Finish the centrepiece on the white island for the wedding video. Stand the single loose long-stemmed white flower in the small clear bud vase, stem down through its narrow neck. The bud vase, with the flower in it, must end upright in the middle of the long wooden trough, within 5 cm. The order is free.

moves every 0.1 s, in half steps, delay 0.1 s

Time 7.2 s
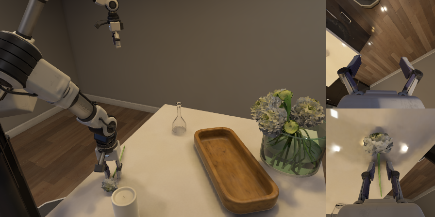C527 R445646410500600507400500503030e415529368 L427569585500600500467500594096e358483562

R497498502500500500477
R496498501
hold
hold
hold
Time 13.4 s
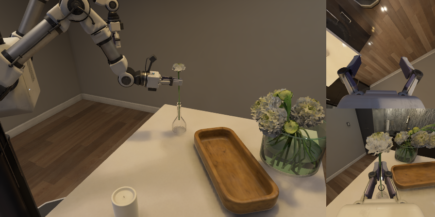C527 R508590484598516507507500400004e418512469 L427569585500600500467500594096e357483561

R496542498
R496530498
R498516497
hold
hold
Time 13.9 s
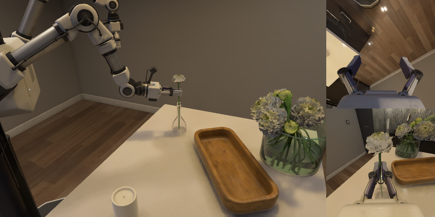C527 R508600483598516507507500400004e422520470 L427569585500600500467500594096e357483561

R497498499
hold
hold
hold
R497496499
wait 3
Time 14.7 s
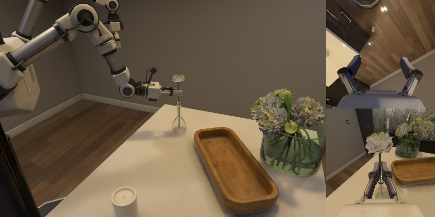C527 R508600484598516507507500400004e422519470 L427569585500600500467500594096e357483561

R497498499500500500540
hold
hold
hold
hold
hold
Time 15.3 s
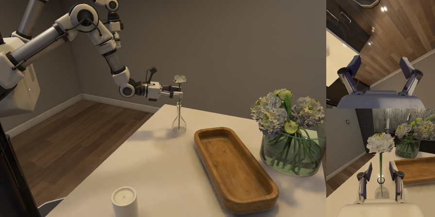C527 R508600484598516507507500400046e422519471 L427569585500600500467500594096e357483561

R499502498
R499522498499500506500
R499544498500500512500
R502564499499500517500
R502568499499500517500
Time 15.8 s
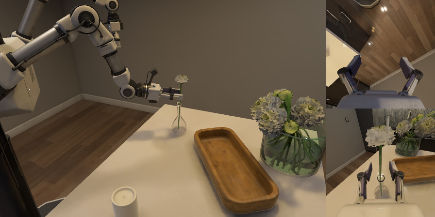C527 R508604484598520507507500400046e423521471 L426569585500600500467500594096e357483561

R501564497498500518500
R501554497498500516500
R499542498499500513500
R497534499498500508500
R497518499501500504500
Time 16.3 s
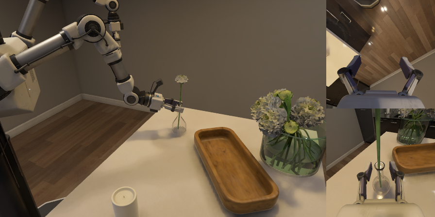C527 R509619484594532507507500400046e427529470 L427569585500600500467500594096e357483561

hold
hold
R497498499500500500466
hold
hold
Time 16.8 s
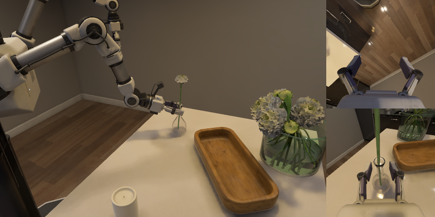C527 R509621484594534507507500400043e428530470 L427569585500600500467500594096e357483561

R499498498
hold
hold
R499476496500500500495
R502452492
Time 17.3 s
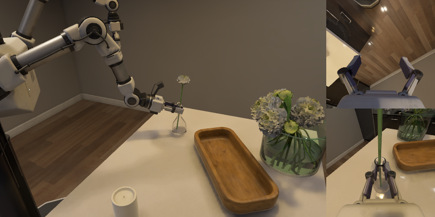C527 R509621484594534506507500400017e428530470 L427569585500600500467500594096e357483561

R512428478500506500500
R520420458500512500500
R533426438500516500500
R545438423502520499500
R552454411502522499500
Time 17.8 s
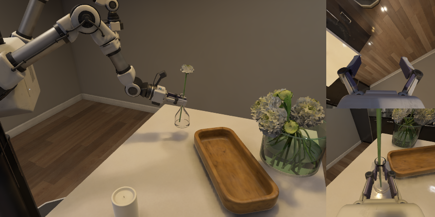C527 R513607477594535501501500400017e425519464 L426569586500600500467500594096e357483561

R554464407499522498500
R553474406499522498500
R553478406499522498500
R553484406500522500500
R555488405500522500500
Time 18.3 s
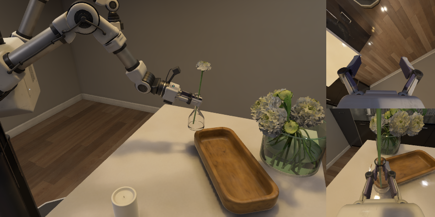C527 R527599455593534485484500401017e430517448 L427569585500600500467500594096e357483561

R555494405502522499500
R555500405501520497500
R553508406499520498500
R551516407499522498500
R545530418500520500500
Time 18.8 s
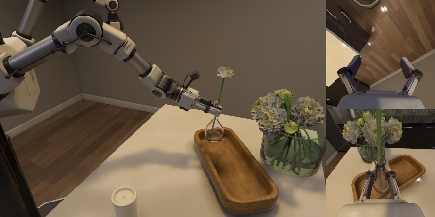C527 R541599432589535469467500406017e436525435 L427569585500600500467500594096e357483561

R538544430500516500500
R526556452499510498500
R513562472
R502560489
R496550498
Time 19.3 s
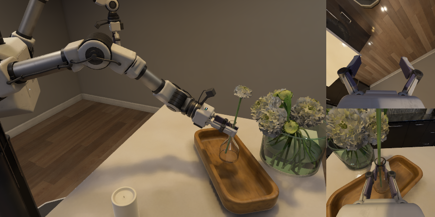C527 R550610417584535459456500410017e442541431 L427569585500600500467500594096e357483561

R494536502
R494524502
R494512502
R494504502
hold
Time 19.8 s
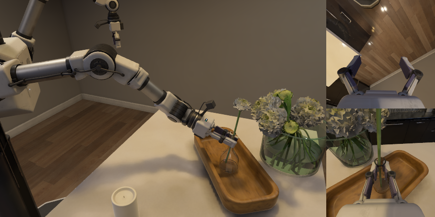C527 R550619417585534459456500410017e444549432 L427569585500600500467500594096e357483561

hold
R496498501500500500533
hold
hold
hold
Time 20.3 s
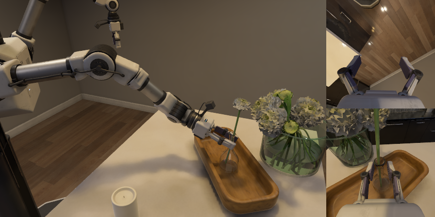C527 R550619417585534459456500410046e444549432 L427569585500600500467500594096e357483561

hold
hold
R483492506
R459486517
R434472531
R416456540
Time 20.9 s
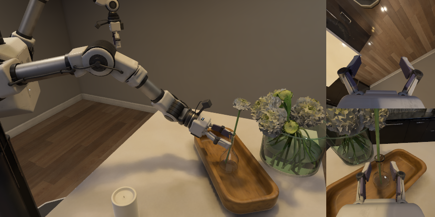C527 R546618419585534459456500410050e443546432 L427569585500600500467500594096e357483561

R410442542
R415436538
R426436534
R438440529
R457456518
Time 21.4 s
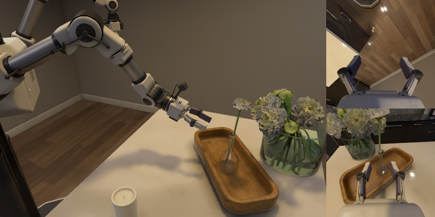C527 R527604428585534459457500410050e436524436 L426569585500600500467500594096e357483561

R477474508
R491490501
R497498499
hold
hold
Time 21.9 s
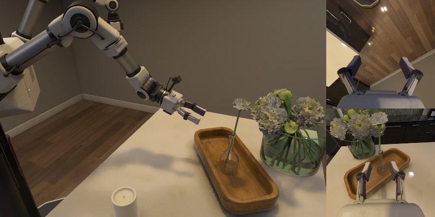C527 R523600430585534459456500410050e433517437 L427569585500600500467500594096e357483561

hold
hold
hold
hold
hold
hold
